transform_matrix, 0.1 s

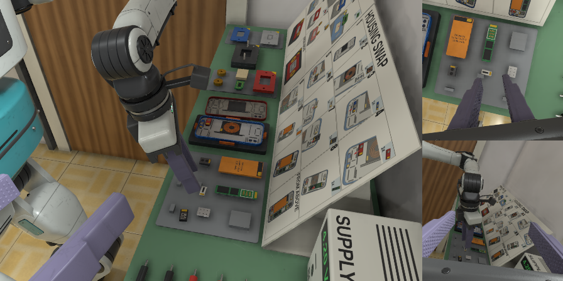R 402 -205 303, 24 97 -7, 93 -21 29, 128. L 446 52 66, 28 11 -95, 34 -94 -1, 35. Camera 564 -354 533, -15 73 -67, 98 20 0
right matrix: -0.269 0.932 0.242 0.402 0.137 -0.212 0.968 -0.205 0.953 0.293 -0.071 0.303; gripper: 0.128
left matrix: 0.896 0.342 0.284 0.446 0.324 -0.940 0.109 0.052 0.304 -0.005 -0.953 0.066; gripper: 0.035

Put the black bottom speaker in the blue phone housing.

right matrix: -0.269 0.932 0.242 0.402 0.136 -0.212 0.968 -0.205 0.954 0.293 -0.070 0.303
left matrix: 0.934 0.191 0.303 0.445 0.182 -0.982 0.056 0.024 0.308 0.003 -0.951 0.060
